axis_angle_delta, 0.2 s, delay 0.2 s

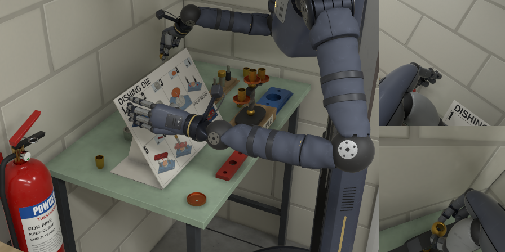R 441 -491 171, 33 8 -94, 22 -98 0, 11, tips 15 29 124, 15 65 125, 7 45 63, -10 43 56, -22 42 51. L 476 133 303, 36 -91 -18, -90 -29 -32, 96, tips 15 12 123, 21 -106 124, 4 -106 125, -13 -107 122, -28 -104 102. Base. Camera 447 1399 989, -4 -86 -51, -100 6 -2

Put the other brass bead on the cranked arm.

right position: 0.0 0.0 -1.0; gripper: 0.0; thumb: 0.1 1.2 -0.4; index: 0.2 -1.3 -0.3; middle: 0.0 0.0 0.0; ring: 0.0 0.0 0.0; little: 0.0 0.0 0.0
left position: 0.0 0.0 0.0
base: 0.0 0.0 0.0
